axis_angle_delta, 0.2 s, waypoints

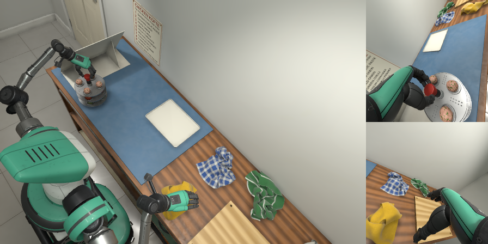R 378 -388 304, 21 -10 -97, 88 -41 24, 96, tips 15 -12 123, 21 106 124, 4 106 125, -13 107 122, -28 104 102. L 439 488 223, 1 0 -100, -76 65 -1, 28, tips 16 -25 124, 23 -68 126, 6 -68 126, -10 -40 58, -21 -40 53. Base. Camera 116 -484 1354, 42 31 -85, 74 -65 13

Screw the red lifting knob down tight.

right position: 0.0 0.0 0.0; thumb: 0.0 0.0 0.0
left position: 0.0 0.0 0.1; rotation: 0.00 0.00 -1.00 16.0; gripper: 1.3; thumb: -0.1 -1.2 -0.3; index: 0.0 0.5 -0.1; middle: 0.0 0.8 -0.2; ring: 0.0 0.0 0.0; little: 0.0 0.0 0.0
base: 0.0 0.0 0.0
